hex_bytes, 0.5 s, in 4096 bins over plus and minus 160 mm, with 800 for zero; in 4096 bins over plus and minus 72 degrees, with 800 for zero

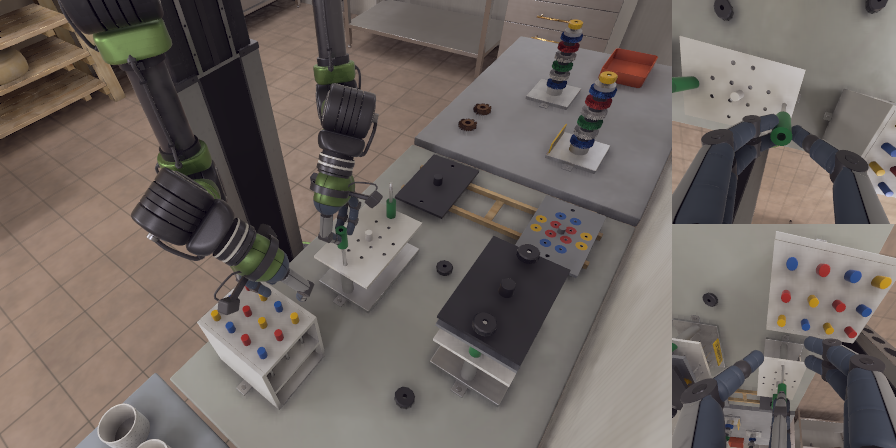R -134 557 383, 14 97 20, -91 5 40, 44, tips 0 -31 145, 12 30 147, -12 30 147. L -44 593 531, 2 100 3, -50 3 -87, 11, tips 0 14 145, 12 -14 146, -12 -13 146. Base. Camera 800, -6 73 68, 100 9 0

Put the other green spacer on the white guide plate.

800800800800800800A7680080080080080080080080080080580FA66800800800FFF800800800800800800800800800800800800
